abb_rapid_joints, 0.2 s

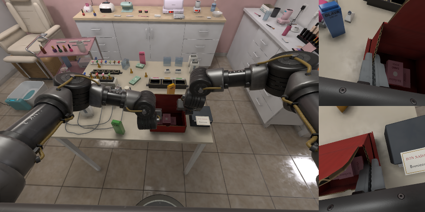R joints 86 17 -109 98 -66 -32 -9, 581 -131 158, 44 -2 -90, -4 -100 0, 2. L joints 75 8 -107 97 -71 -66 -3, 581 52 146, 75 -1 -66, -1 -100 0, 2. Torso joints 891. Base. Camera 126 1 741, 63 1 -78, 2 -100 0
T_ROB_R: MoveAbsJ [86.5,17.4,-109.4,98.3,-66.2,-32.2,-8.9], vmax, fine, tool0;
T_ROB_R: g_MoveTo 2.1;
T_ROB_L: MoveAbsJ [75.0,7.5,-106.6,97.1,-70.7,-65.9,-3.1], vmax, fine, tool0;
T_ROB_L: g_MoveTo 2.1;
Set_torso [891.0];
Set_base [0.0,0.0,0.0];

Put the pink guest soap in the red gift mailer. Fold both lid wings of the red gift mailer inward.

T_ROB_R: MoveAbsJ [83.5,17.0,-112.7,103.9,-65.4,-47.0,-3.1], vmax, fine, tool0;
T_ROB_R: g_MoveTo 3.4;
T_ROB_L: MoveAbsJ [71.6,5.9,-112.4,97.0,-67.4,-79.1,-0.1], vmax, fine, tool0;
T_ROB_L: g_MoveTo 3.5;
